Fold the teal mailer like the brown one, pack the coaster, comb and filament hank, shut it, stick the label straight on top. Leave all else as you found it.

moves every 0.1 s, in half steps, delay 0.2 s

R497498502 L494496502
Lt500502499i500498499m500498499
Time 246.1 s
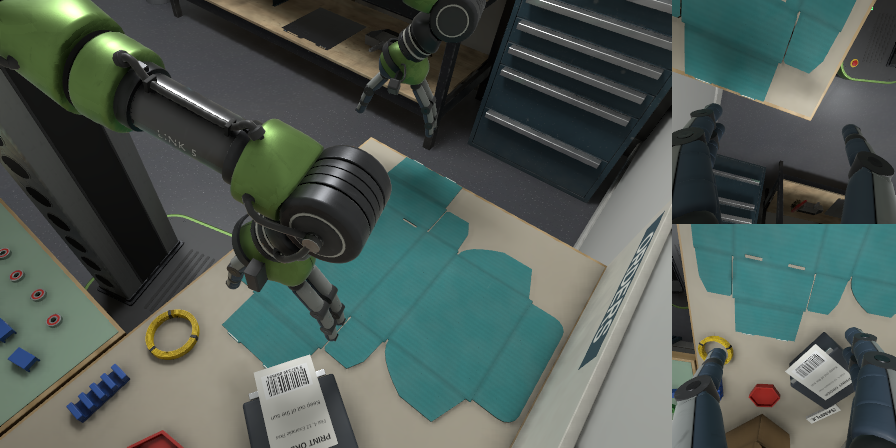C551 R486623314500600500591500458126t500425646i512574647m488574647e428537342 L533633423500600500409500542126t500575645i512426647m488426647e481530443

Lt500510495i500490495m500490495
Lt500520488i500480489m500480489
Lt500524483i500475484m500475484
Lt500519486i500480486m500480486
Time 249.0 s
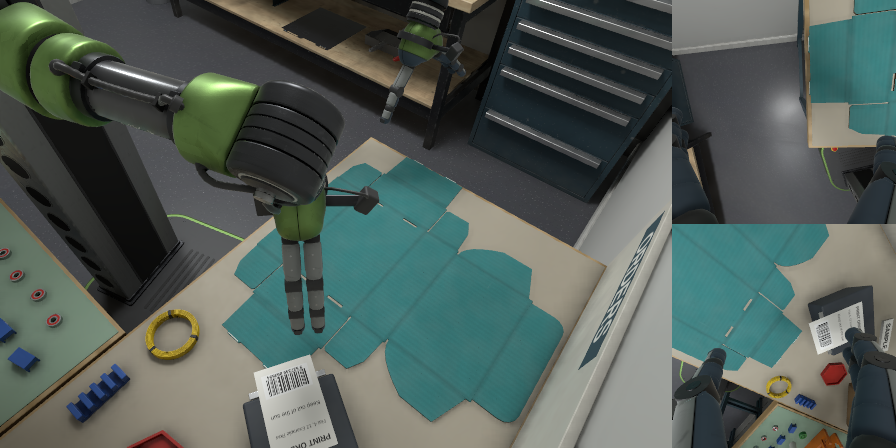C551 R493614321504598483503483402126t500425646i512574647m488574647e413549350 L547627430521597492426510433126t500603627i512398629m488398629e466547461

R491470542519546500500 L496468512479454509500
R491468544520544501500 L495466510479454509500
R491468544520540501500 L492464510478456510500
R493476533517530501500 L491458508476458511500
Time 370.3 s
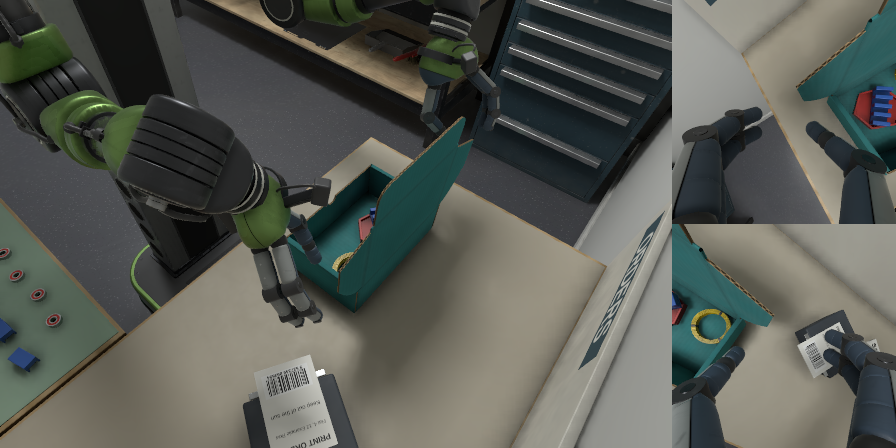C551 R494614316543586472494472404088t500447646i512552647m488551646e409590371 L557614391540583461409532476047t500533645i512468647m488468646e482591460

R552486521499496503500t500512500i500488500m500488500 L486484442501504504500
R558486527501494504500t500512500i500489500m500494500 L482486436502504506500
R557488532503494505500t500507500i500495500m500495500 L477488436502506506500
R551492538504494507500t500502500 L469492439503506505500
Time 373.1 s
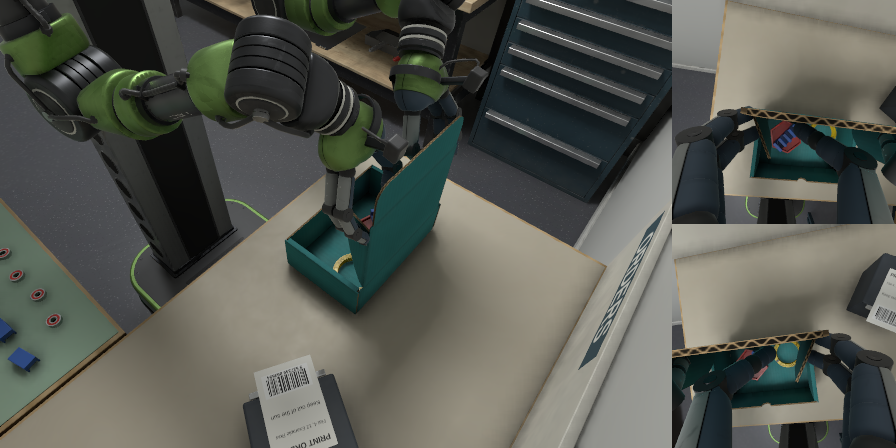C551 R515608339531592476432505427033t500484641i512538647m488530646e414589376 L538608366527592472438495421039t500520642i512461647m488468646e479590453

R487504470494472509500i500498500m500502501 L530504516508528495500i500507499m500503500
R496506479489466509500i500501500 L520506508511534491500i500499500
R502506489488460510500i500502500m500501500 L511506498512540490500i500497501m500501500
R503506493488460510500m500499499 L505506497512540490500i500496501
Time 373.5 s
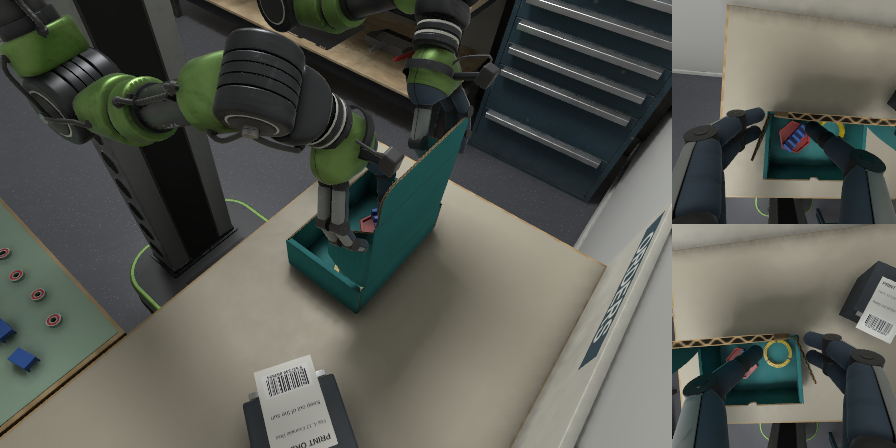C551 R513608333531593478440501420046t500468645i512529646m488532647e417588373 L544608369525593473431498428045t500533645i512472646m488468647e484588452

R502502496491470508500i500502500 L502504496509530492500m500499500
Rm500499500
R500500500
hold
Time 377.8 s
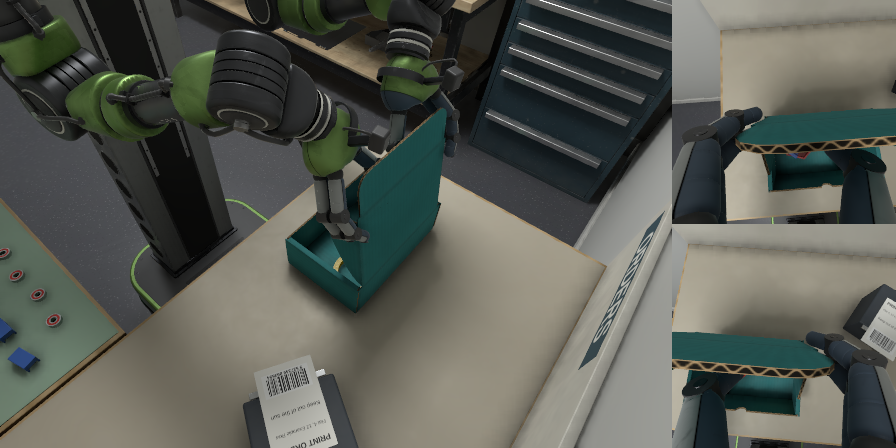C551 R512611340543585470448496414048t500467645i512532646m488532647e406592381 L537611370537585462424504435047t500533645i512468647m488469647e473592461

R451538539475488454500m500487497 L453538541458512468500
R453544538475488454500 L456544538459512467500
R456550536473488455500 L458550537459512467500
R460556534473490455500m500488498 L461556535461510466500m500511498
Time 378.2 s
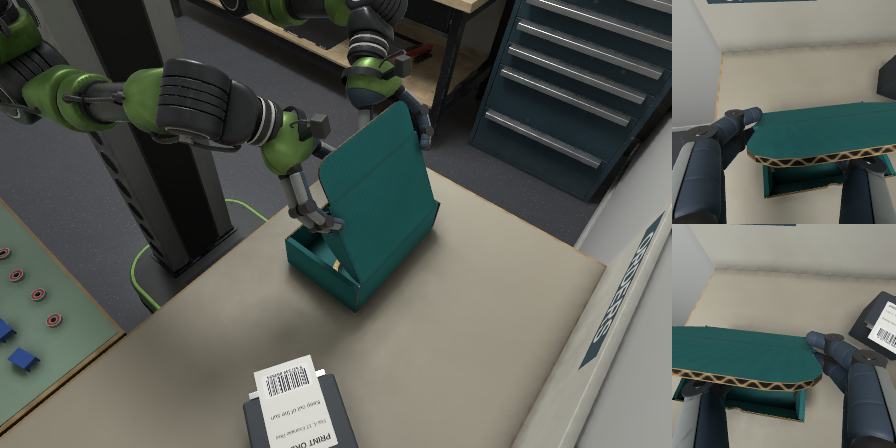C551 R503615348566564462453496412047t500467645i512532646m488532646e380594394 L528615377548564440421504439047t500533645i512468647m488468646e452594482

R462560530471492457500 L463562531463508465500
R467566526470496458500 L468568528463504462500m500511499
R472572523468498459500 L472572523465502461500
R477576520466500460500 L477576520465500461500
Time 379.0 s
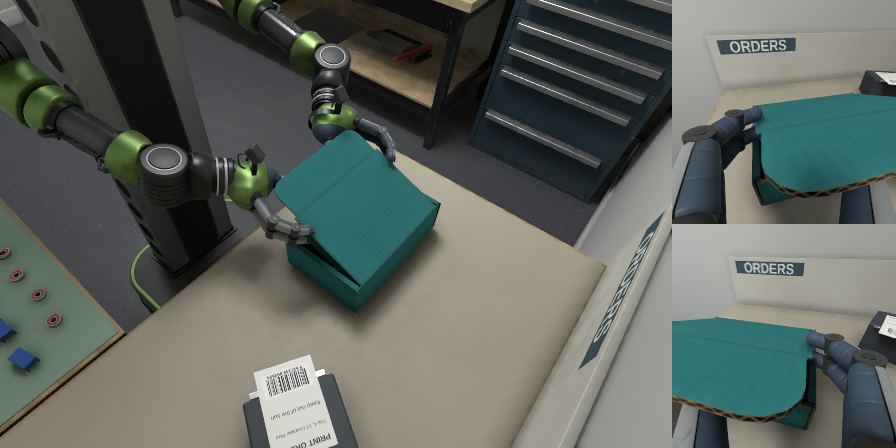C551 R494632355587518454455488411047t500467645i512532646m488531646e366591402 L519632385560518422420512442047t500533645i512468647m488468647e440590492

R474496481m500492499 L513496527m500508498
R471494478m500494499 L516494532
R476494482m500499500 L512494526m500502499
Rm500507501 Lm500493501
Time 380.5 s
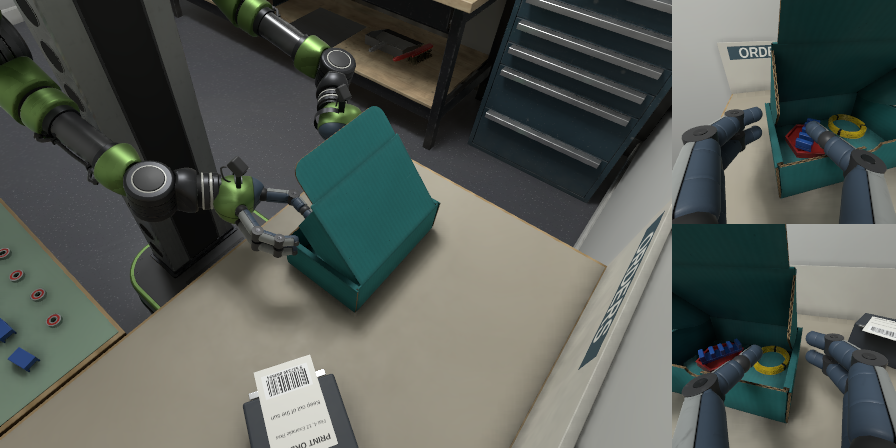C551 R489633351587513453455487412047t500467645i512532646m488531647e365590405 L522633390560513421420513441047t500533645i512468647m488468647e437590490

R477498520t500497500i500502500m500503500 L497494514505488511500
R454498540498500501500t500489500i500511500m500511500 L494490528510478522500
R442496557491496508500t500489500m500511500 L490486540514470529500
R447490561480490518500 L488484544515468533500
R466486554474486526500i500504500 L491482544517468534500
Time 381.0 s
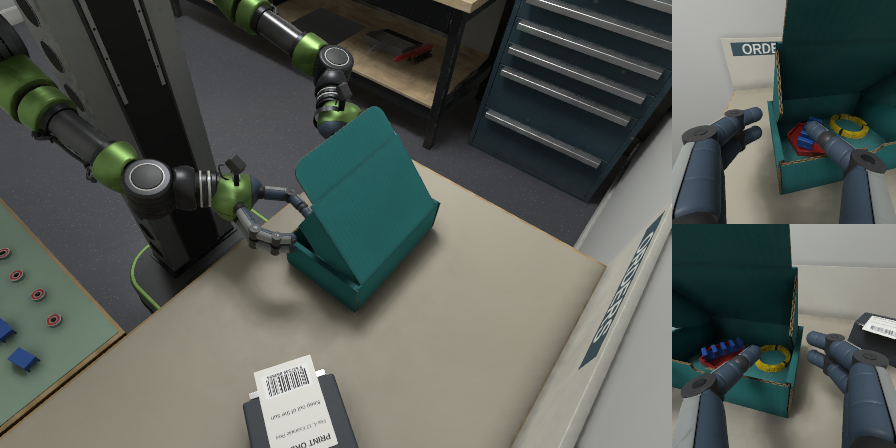C551 R487633353587514453455487412053t500464645i512534646m488534647e363589406 L522633392563518424422510438047t500533645i512468647m488468647e435589491

R483484540470484531500 L499482542520470535500
R496484531469484532500 L511482538526476533500
R502484525467484534500 L521482536531480532500
R502484525467484534500 L529484536535482532500
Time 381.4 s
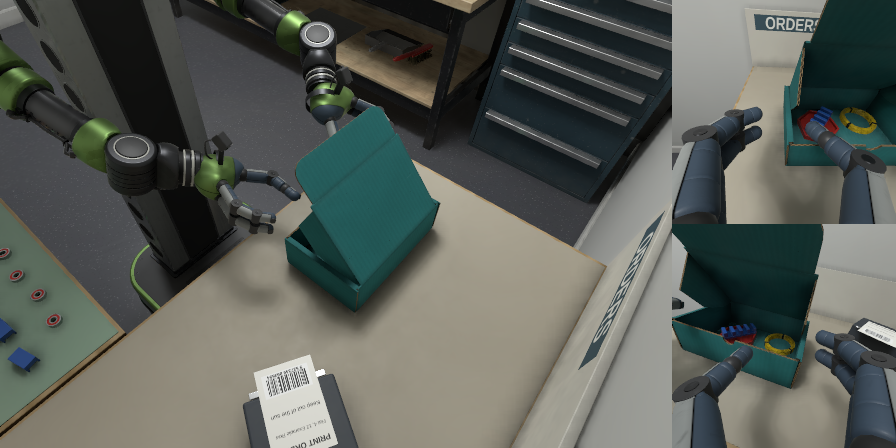C551 R480632362588519457463472411069t500456645i512542646m488542647e354586409 L521631399569537438433503426047t500533645i512468647m488468647e430586498

R502482525467484534500 L535482535536484534500
R502482525467484534500 L541480526536488534500
R502482525467486534500 L553474511533492536500
R504484524466486532500 L569468481528500539500
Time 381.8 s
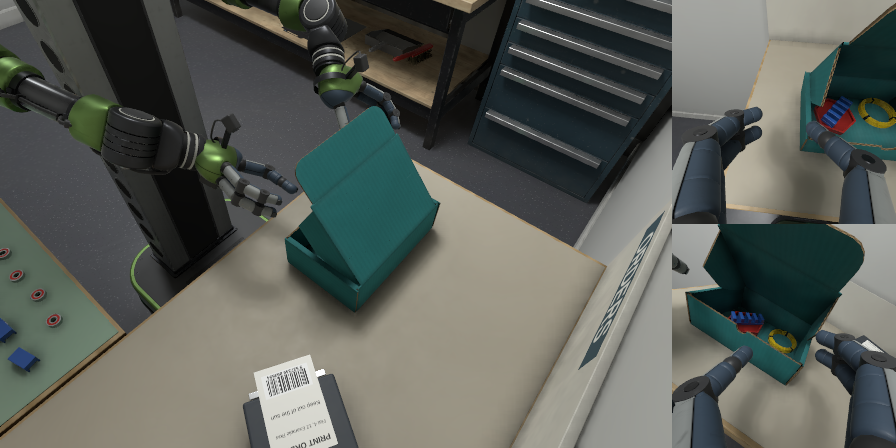C551 R480629367588529461480448417069t500456645i512543646m488542647e350585405 L525628405565561455440506420047t500533645i512468647m488468647e432587495

R505484526466486532500 L586460453521506543500
R505484526467484534500 L598454426518510546500
R505484526467484534500 L597452415516512547500
R502484525467484534500 L571460401518510546500
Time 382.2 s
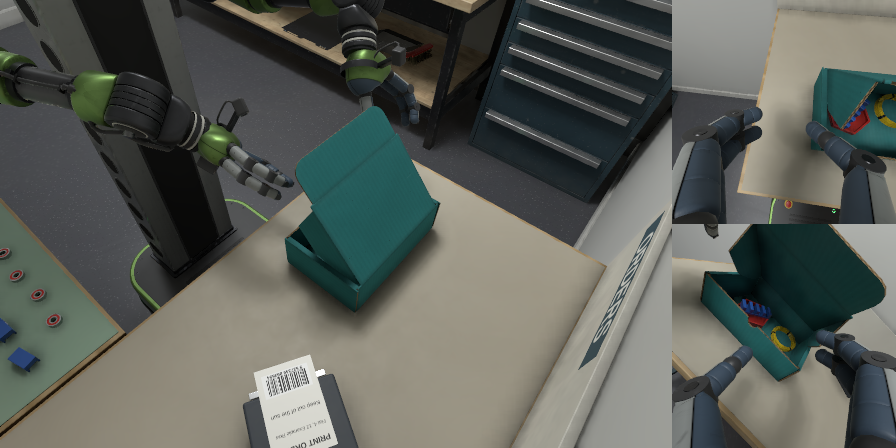C551 R481627372585537462498432427069t500456645i512543646m488542647e350586398 L536624402550579466438505421047t500533645i512468647m488468647e452594479

R503482527467484534500 L537470389521508539500
R501482528467484534500 L496488381524504532500
R501482528467484534500 L464502380527500523500
R501482528469484532500 L445512383528498517500
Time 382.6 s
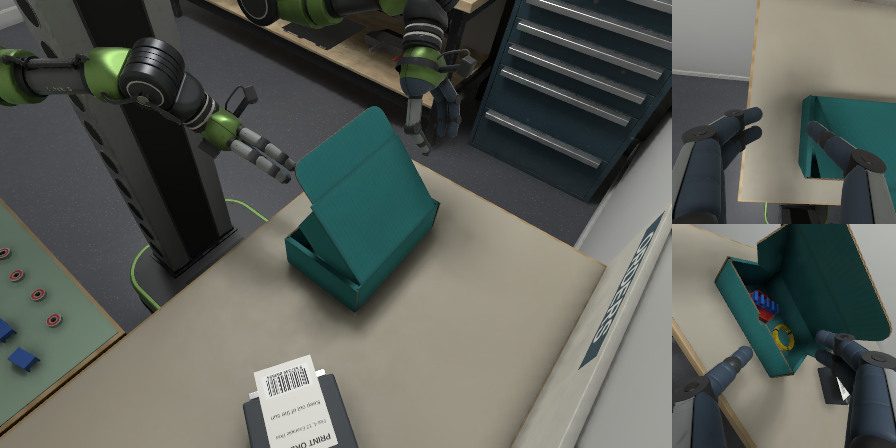C551 R482625376581546463518421441069t500456645i512543646m488542647e354588392 L547619387528592473434497425047t500533645i512468647m488468647e477592461

R501482528469486532500 L438516387527496516500
R501482528467486534500 L439522406523496513500
R501484528469486532500 L441526431518498510500
R502488521477490523500 L445536471512500507500
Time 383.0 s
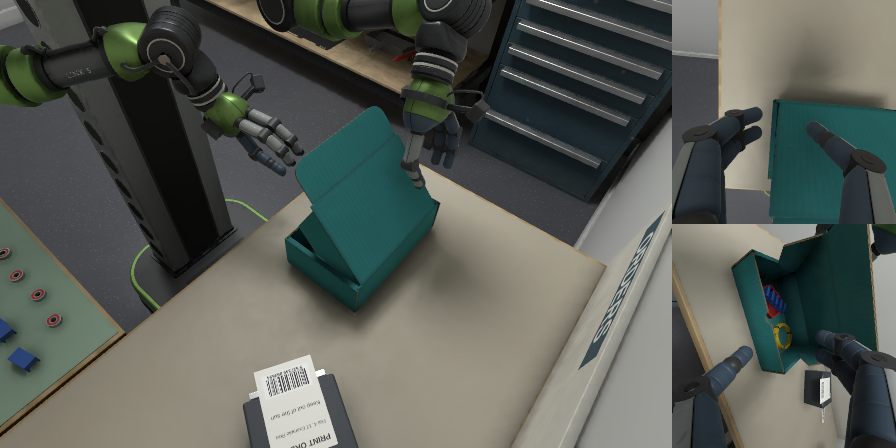C551 R482622380575553460537417458069t500456645i512543646m488542647e362591388 L539621368518598488435502424047t500533645i512468647m488468647e484587448

R502492513487494513500 L450544504
L458552523501500502500
L465558527
L474558522
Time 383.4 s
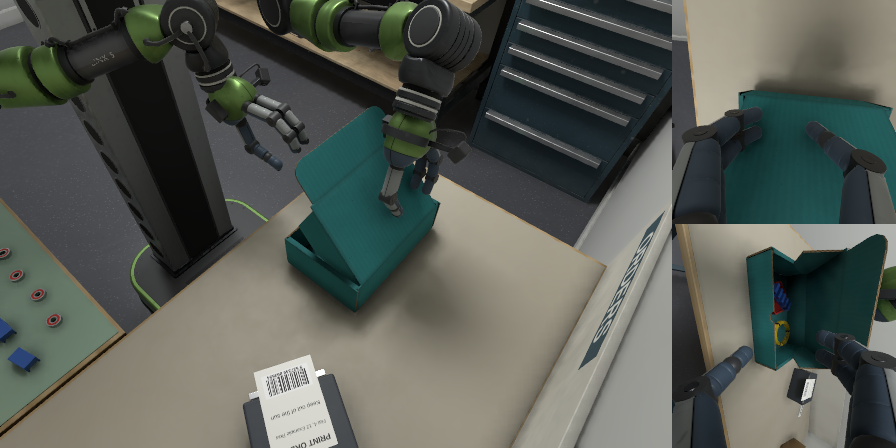C551 R482620382570557458549418471069t500456645i512543646m488542647e368592387 L530627363514599495435505424048t500533645i512468647m488468646e481588447

L484552515
L489536509
hold
hold
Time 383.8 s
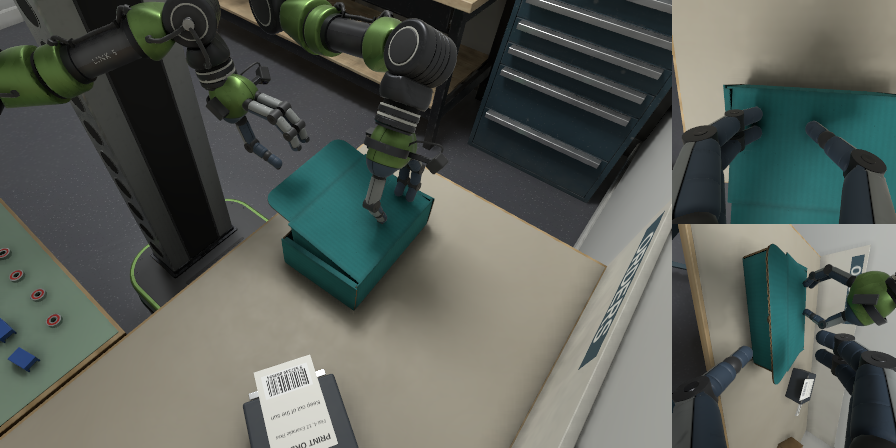C551 R482620383570557458549418471069t500456645i512543646m488542647e369592387 L527634366514599495435505424047t500533645i512468647m488468646e478589450

L497510507
Lt500502501
hold
R510504489501498502500
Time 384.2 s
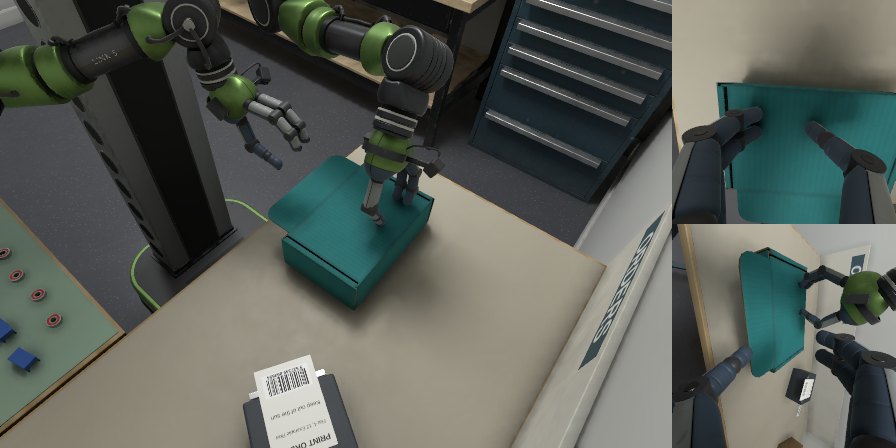C551 R482620383570557458549418471069t500456645i512543646m488542647e369592387 L526636366514599493436504424047t500532645i512468647m488468646e478590451

R528514470503496505500
R544524454505494508500 Lt500503501
R550534448507494510500 Lt500503502
R544540457507494510500
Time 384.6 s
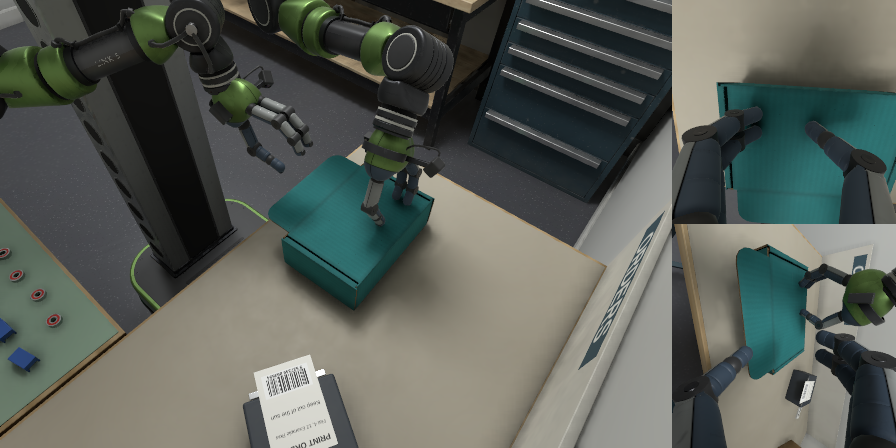C551 R485622379570559460552419471069t500456645i512543646m488542647e372593388 L526636366513599493436504424047t500532645i512468647m488468646e478590451

R531546470507496510500
R520548482507498510500
R514550488505500508500 Lt500503501
R514548488504500507500
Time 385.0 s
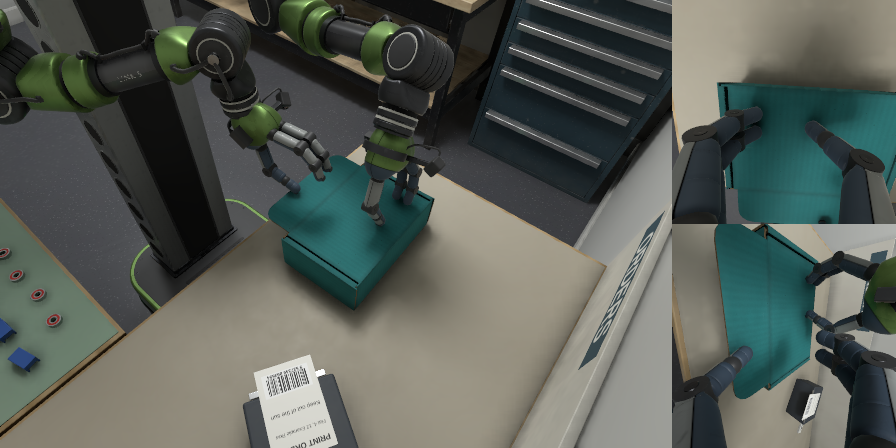C551 R491629373567565464557424469068t500457645i512543646m488542647e379594390 L526635366513599493436503424047t500532646i512468647m488468647e478590451

R517548486503500505500 Lt500504501
R517540486t500496501
hold
Rt500493501
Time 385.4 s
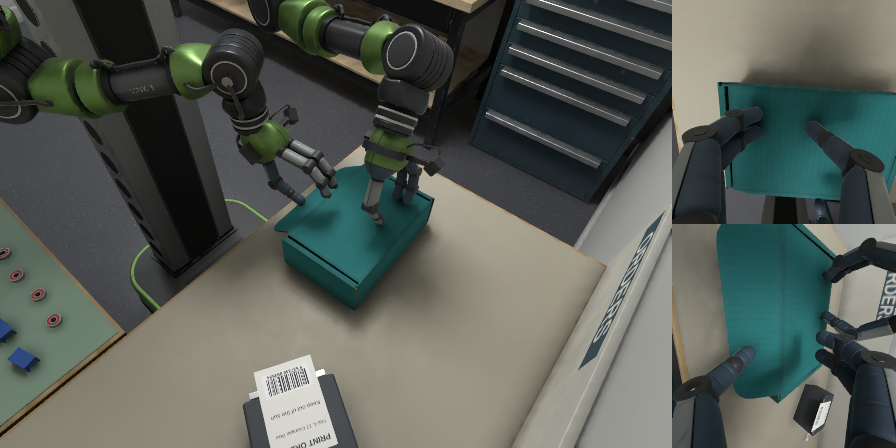C551 R493635372565568465559427467066t500460645i512543646m488542647e382594390 L526635366513599493436503423047t500532646i512468647m488468647e478590451

R503512498t500492501
Rt500491501 Lt500505500
Rt500490501
Rt500489501
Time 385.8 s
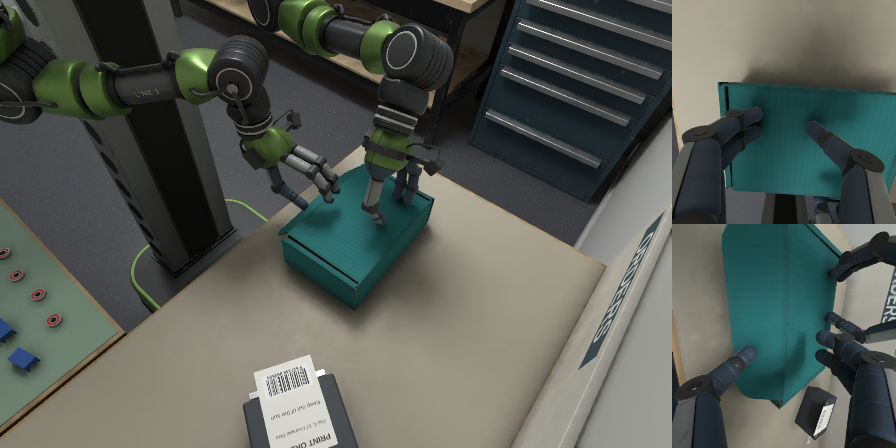C551 R494637372564569466560427467064t500461645i512543646m488542647e383594390 L526635366513599493436503423047t500532646i512468647m488468647e478590451

Rt500488501
R500508500t500500501i500496500m500496500
R482502512t500511500i500488500m500488500
R463492527496500498500i500488500 Lt500504501
R448480541490500488500t500512500i500488500m500488500
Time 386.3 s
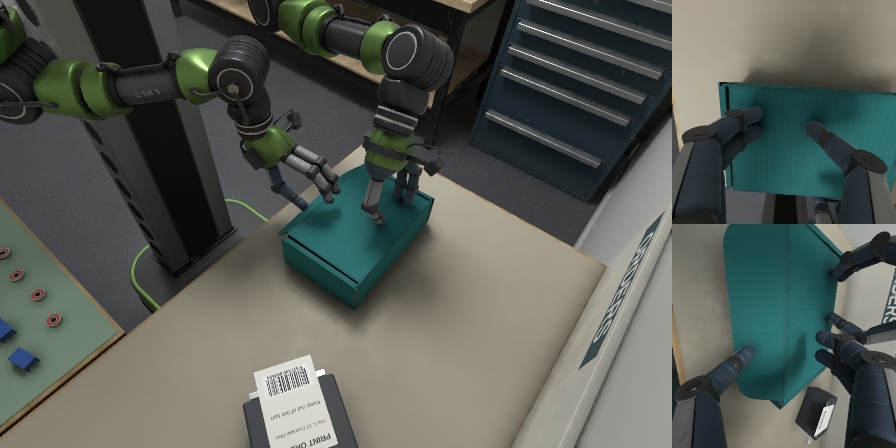C551 R493637372564569466561428467061t500461646i512539646m488539647e383594390 L526635366514599493436504423047t500533645i512468647m488469646e478590451

R444470546482498480500t500503500i500498500m500498500
R446470545474496472500t500511497i500491498m500491498 Lt500504502m500499501
R454470540468496466500t500521493i500483496m500483496
R461470535466494463500t500525490i500479494m500479494
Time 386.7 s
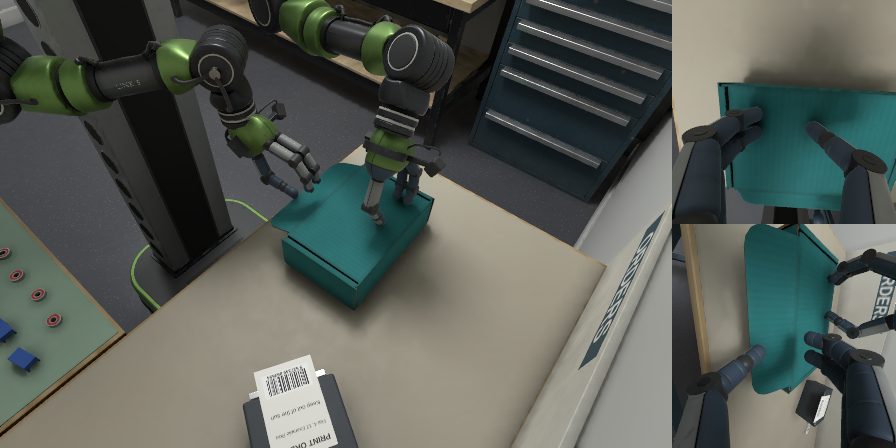C551 R487634378568563462556423471042t500471646i512530646m488530647e375593390 L526636366513599493436503424047t500533645i512468647m488469646e478590451

R464472533466494463500t500497502i500502501m500501501 L498508504t500505501m500499500
R468470531468494461500t500486505i500508503 L498488504503496498500t500505501
R471470529469496460500i500511504 L501470502503496501500
R478466521471496457500 L515464483498502504500
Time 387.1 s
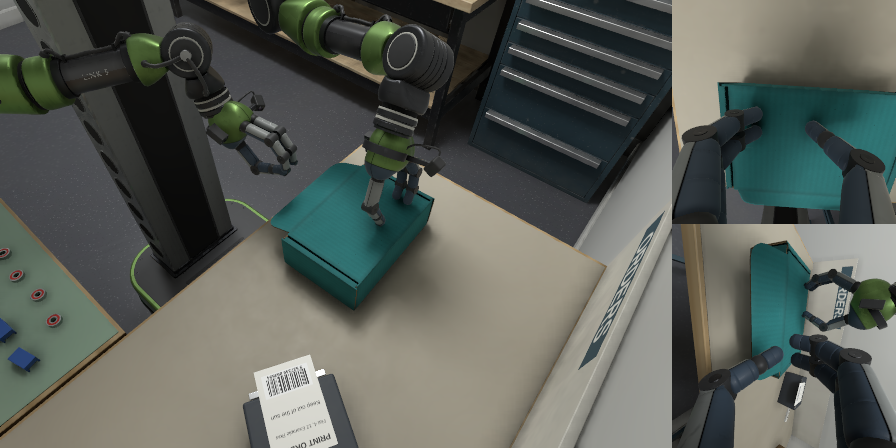C551 R480629383580538454538408490021t500482643i512521645m488520645e360590381 L526635366513599494436504423048t500534646i512468647m488468647e478590451

R485462517475496454500t500497501 L534472461494512509500
R497458509481496453500 L553492442491522515500t500499500m500501500
R504456502485496452500 L562508431489528519500t500497499
R511454498487496451500 L558526436488528518500t500496499
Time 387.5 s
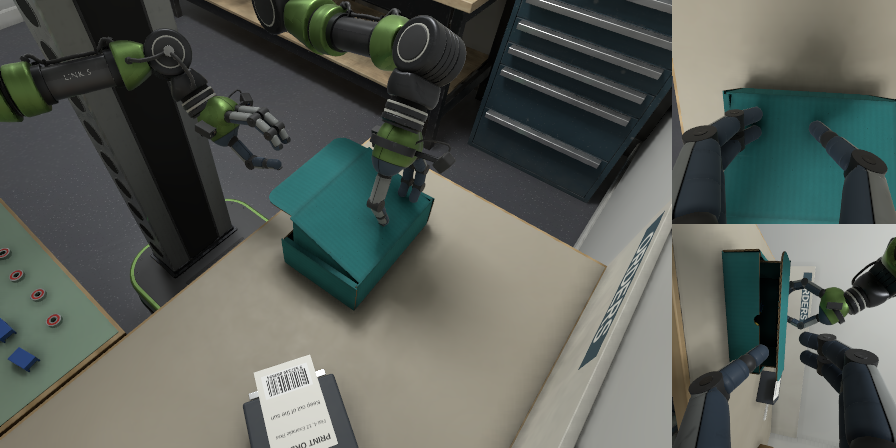C551 R477622386587511452515401505034t500474645i512525646m488525646e357587373 L530631361509599492433500426052t500537647i512468647m488467647e483587446

R511454495487496451500 L547542448490524514500
R511452495489496450500 L526558471
R511454495490498452500 L510564489495508503500
R508468497493498464500 L498550501
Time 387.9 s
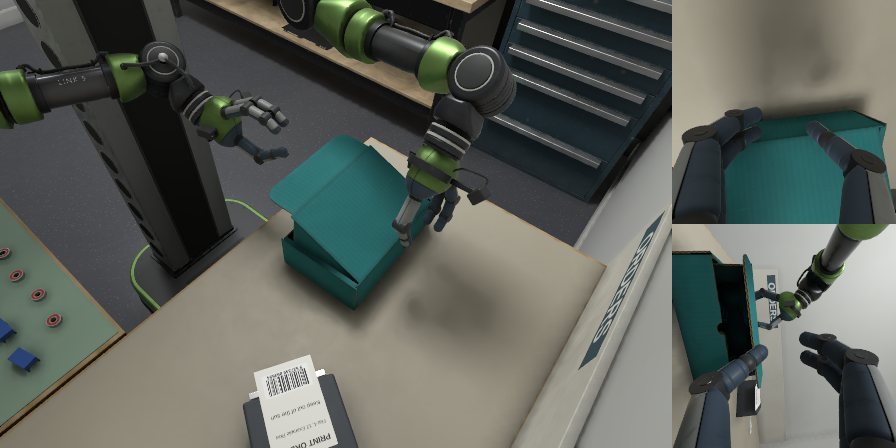C551 R479614385587484453488401512034t500474645i512525646m488525646e356587371 L538637352499599486424490436048t500534646i512468647m488468647e495579435

L498528504
hold
R498498501 L499502503500500500500
hold
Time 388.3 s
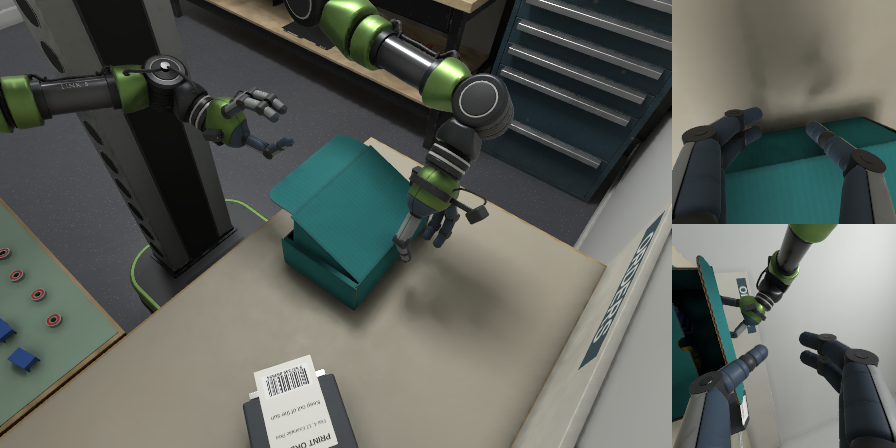C551 R480610385584469455473405514034t500474645i512525646m488525646e356587372 L538644352498599485423489437048t500533646i512468647m488468647e496578435

hold
R511516491496500498500 L490498507
R521532481495498496500 L482498512
R531540475496498493500 L482500512
R533536474 L489498509498500501500
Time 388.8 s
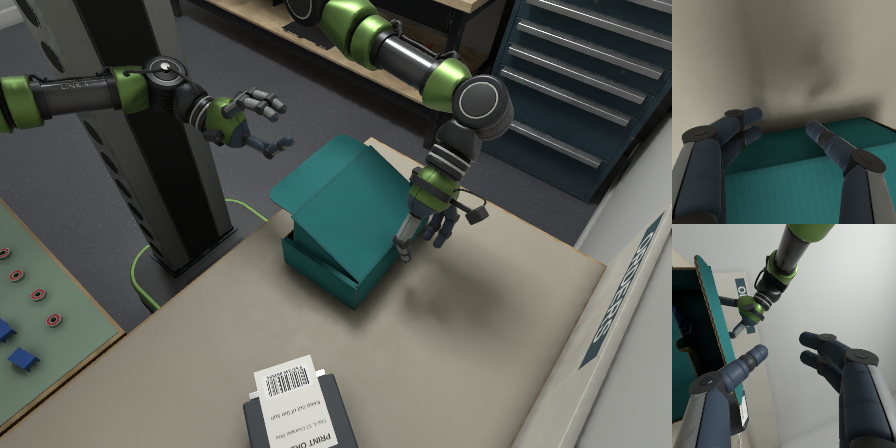C551 R481611384584468455472405515034t500474645i512525646m488525646e357587374 L538644352498599485423489437048t500533646i512468647m488468647e495579435

R535526473499500498500
R538516470
R541506468501500502500 L498500501
R543496467502500503500
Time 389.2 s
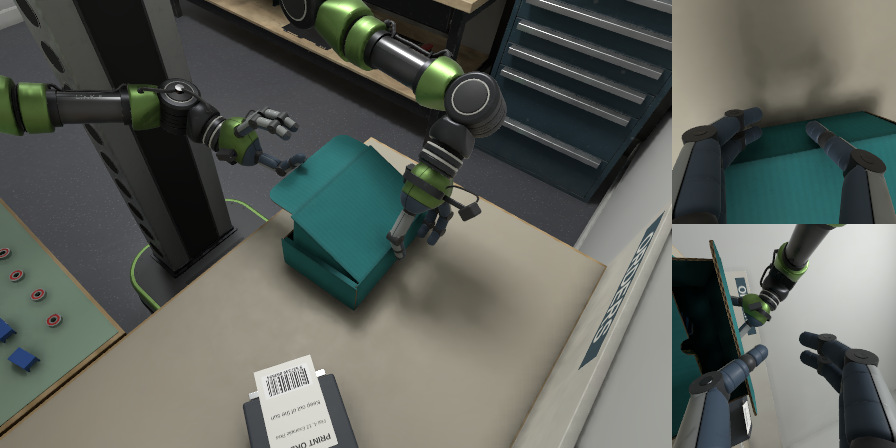C551 R487616379583465456469406516033t500475645i512525646m488525646e359589380 L536643353498599484423488437048t500533646i512468647m488468647e494580437

R545490466503500505500t500496501
R545486466503500508500t500495501
R545486466503500508500t500494501
R541486468503500508500t500494501 Lt500501500
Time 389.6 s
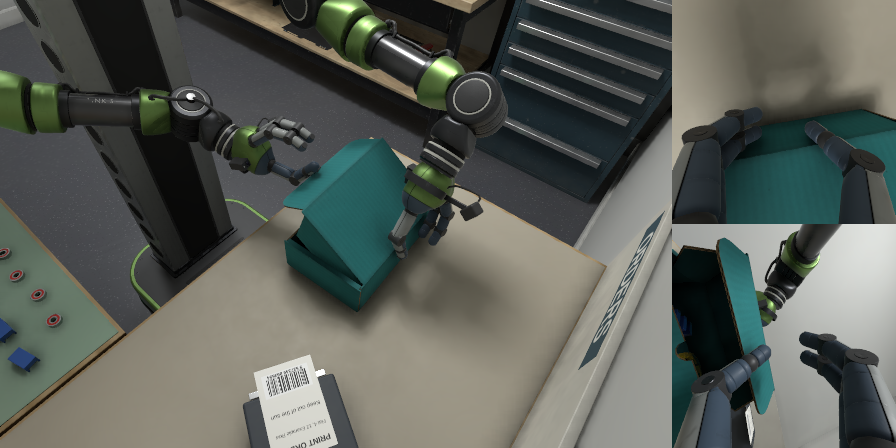C551 R493616374584468456472405515031t500477645i512525646m488525646e362590385 L536643353498599484423488437047t500532645i512468647m488468647e494579436

R531490477 Lt500502500
R517494486t500495501
hold
hold
